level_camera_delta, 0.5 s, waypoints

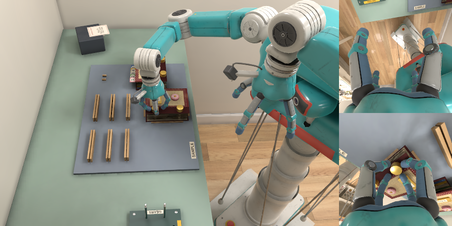R -22 812 738, 13 99 -3, -10 4 99, 32, tips 0 -23 123, 24 0 121, 0 23 123, -23 0 123. L 215 486 432, 0 100 0, -65 0 76, 126, tips 0 73 123, 73 0 123, 0 -73 123, -73 0 123. Base. Camera 883, 2 75 66, 100 -3 0

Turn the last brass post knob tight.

R500501500497475501501t500501501i506500503m500501500r500500500 L500500500
